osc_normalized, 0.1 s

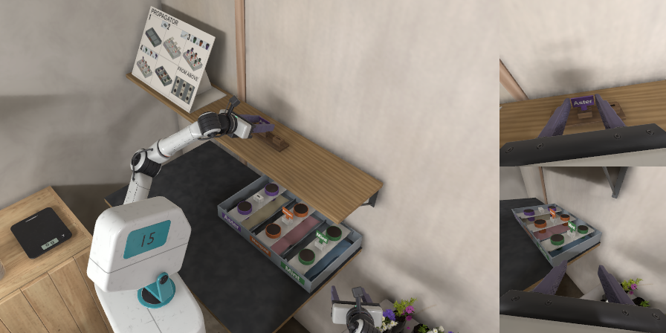R 566 -253 1017, 52 63 -57, 77 -64 0, 76. L 649 296 1292, 89 13 -43, 14 -99 0, 60. Base. Camera -77 -660 2153, 43 61 -66, 82 -57 -1

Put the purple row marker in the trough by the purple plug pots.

[0.000, 0.000, 0.000, 0.000, 0.000, 0.000, -0.18, 0.000, 0.000, 0.003, 0.000, 0.000, 0.000, 0.12, 0.000, 0.000, 0.000]
